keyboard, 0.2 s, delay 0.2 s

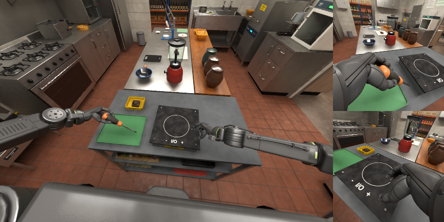R 155 546 274, -52 85 -5, -11 -1 99, 44, tips 13 11 105, 20 68 105, 6 68 105, -8 34 55, -18 33 50. L -282 469 319, 70 71 -8, -11 0 -99, 25, tips 14 -20 104, 21 -56 105, 5 -58 105, -9 -36 47, -18 -35 43. Base. Head 6 51. Camera 718, 0 78 62, 100 0 0

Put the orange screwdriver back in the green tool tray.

L> x15 B 6 22 0.0
